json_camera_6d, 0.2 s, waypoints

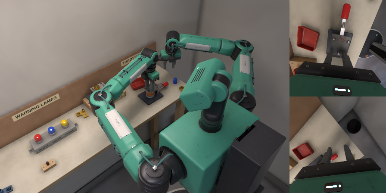R 144 -179 1530, -2 60 80, 99 -12 11, 41. L 27 -56 1448, 2 72 69, 64 52 -57, 30. Base. Camera 1041, -2 -72 -69
{"right": {"position": [0.144, -0.179, 1.530], "rotation": [-0.165, -0.794, 0.585, 0.986, -0.122, 0.113], "gripper": 0.041}, "left": {"position": [0.027, -0.056, 1.448], "rotation": [0.770, -0.453, 0.449, 0.638, 0.522, -0.566], "gripper": 0.030}, "base": [0.000, 0.000, 0.000]}

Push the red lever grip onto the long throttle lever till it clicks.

{"right": {"position": [0.167, -0.171, 1.523], "rotation": [-0.415, -0.872, 0.260, 0.888, -0.327, 0.323], "gripper": 0.041}, "left": {"position": [0.028, -0.056, 1.448], "rotation": [0.770, -0.453, 0.450, 0.638, 0.522, -0.566], "gripper": 0.030}, "base": [0.000, 0.000, 0.000]}
